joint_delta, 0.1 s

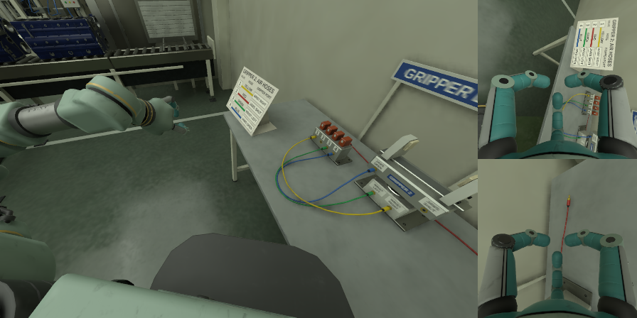R joints 89 100 -101 128 103 -150 5, 227 -661 213, -15 -77 -62, 11 61 -79, 26, tips 0 -21 133, 18 10 133, -19 10 133. L joints 95 65 -79 137 86 -100 -77, 511 277 331, 77 0 -64, 64 0 77, 26, tips 0 21 133, 18 -11 132, -19 -10 132. Torso joints 408. Base. Camera 101 9 624, 68 11 -73, 15 -99 0

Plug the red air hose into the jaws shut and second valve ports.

R499500501502502497503499t500500500i500500500m500500500 L499501500499499501498500t500500500i500500500m500500500 B492485530
